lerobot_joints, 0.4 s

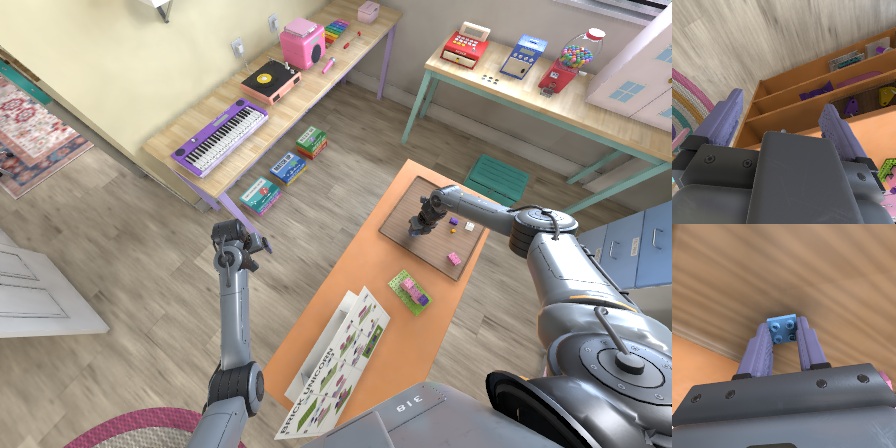R joints 41 50 -80 55 -49 -8 -76, 418 -488 814, 0 -1 -100, -25 -97 1, 31. L joints 18 -3 -11 79 3 -98 9, 529 155 960, 0 0 -100, 0 -100 0, 94. Torso joints 701. Base. Camera 215 -23 1731, 37 -16 -91, -39 -92 0
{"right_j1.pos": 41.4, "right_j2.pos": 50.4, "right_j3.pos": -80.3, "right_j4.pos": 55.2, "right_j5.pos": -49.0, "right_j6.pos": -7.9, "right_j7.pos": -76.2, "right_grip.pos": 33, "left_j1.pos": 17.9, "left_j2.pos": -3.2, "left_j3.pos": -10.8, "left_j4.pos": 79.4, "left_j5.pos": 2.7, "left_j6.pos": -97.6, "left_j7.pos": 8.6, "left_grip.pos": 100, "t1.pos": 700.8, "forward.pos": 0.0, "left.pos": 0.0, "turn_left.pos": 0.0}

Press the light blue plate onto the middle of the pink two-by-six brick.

{"right_j1.pos": 37.1, "right_j2.pos": 63.2, "right_j3.pos": -80.6, "right_j4.pos": 83.3, "right_j5.pos": -47.7, "right_j6.pos": -16.6, "right_j7.pos": -73.6, "right_grip.pos": 0, "left_j1.pos": 17.9, "left_j2.pos": -3.2, "left_j3.pos": -10.8, "left_j4.pos": 79.5, "left_j5.pos": 2.7, "left_j6.pos": -97.6, "left_j7.pos": 8.6, "left_grip.pos": 100, "t1.pos": 700.7, "forward.pos": 0.0, "left.pos": -0.1, "turn_left.pos": 0.0}
